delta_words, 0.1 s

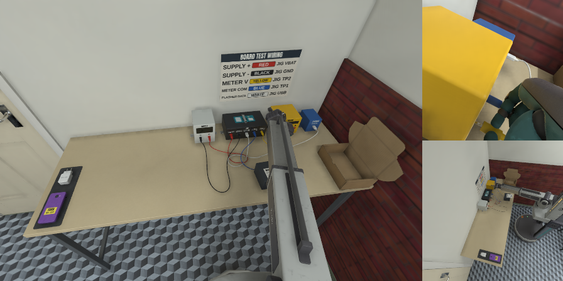R 417 813 842, -3 96 27, 99 0 11, 0, tips 18 37 104, 19 56 103, 7 32 70, -7 28 64, -17 31 56. Base. Head 0 46. Camera 849, 0 72 69, 100 0 0

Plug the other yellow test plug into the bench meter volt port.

R away 3 tipaway 0t503522482i504483487m500500500r500500499l500500500 B500500500 E499500
